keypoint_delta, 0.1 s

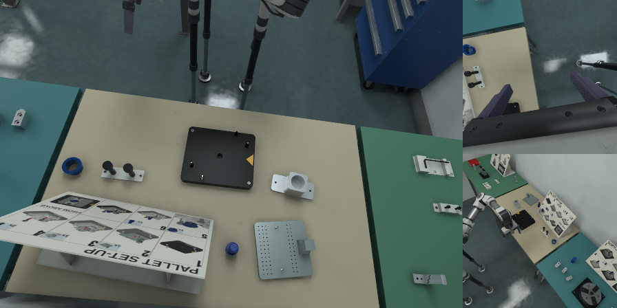R -203 500 624, -25 97 -2, 1 2 100, 110. Base. Camera 777, 10 90 42, 99 -11 0

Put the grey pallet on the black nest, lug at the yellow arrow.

R536505479514497492470496489
